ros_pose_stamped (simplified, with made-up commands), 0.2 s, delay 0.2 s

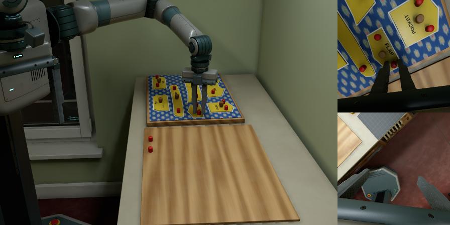R 433 -302 331, 0 0 -100, -38 -93 0, 128. L 489 492 45, 0 0 -100, 99 16 0, 22. Base. Camera 990 -791 677, -40 81 -42, 90 44 -2
right_pose: {position: {x: 0.4326, y: -0.3022, z: 0.3307}, orientation: {x: 0.981, y: -0.193, z: 0.001, w: 0.001}}
right_gripper: {position: 0.1280}
left_pose: {position: {x: 0.4891, y: 0.4920, z: 0.0449}, orientation: {x: -0.648, y: -0.762, z: 0.000, w: 0.000}}
left_gripper: {position: 0.0223}
base: {forward: 0.0000, left: 0.0000, turn_left: 0.000}

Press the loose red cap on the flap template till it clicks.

left_pose: {position: {x: 0.4891, y: 0.4920, z: 0.0566}, orientation: {x: -0.648, y: -0.762, z: -0.001, w: 0.000}}
